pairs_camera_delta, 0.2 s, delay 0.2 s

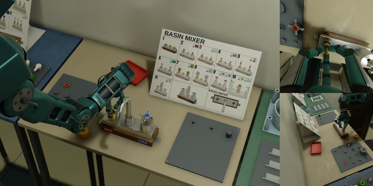R -114 58 1686, 0 68 73, 79 45 -42, 14, tips 0 -14 152, 15 9 152, -13 7 153. Base. Camera 1383, 0 -68 -73

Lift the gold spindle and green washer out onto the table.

position x=+0 y=+0 z=+0 grip=-14 thumb thumb_x=+0 thumb_y=+5 thumb_z=-1 index index_x=-7 index_y=-4 index_z=-1 middle middle_x=+6 middle_y=-4 middle_z=-2
